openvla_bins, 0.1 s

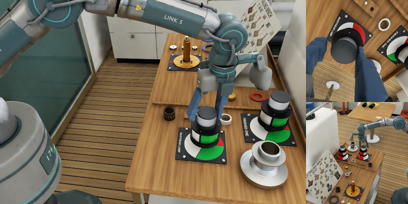R 187 32 718, 6 77 64, 98 -15 9, 68. Camera 634, -7 -76 -64

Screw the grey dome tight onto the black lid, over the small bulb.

127 129 128 128 131 128 125
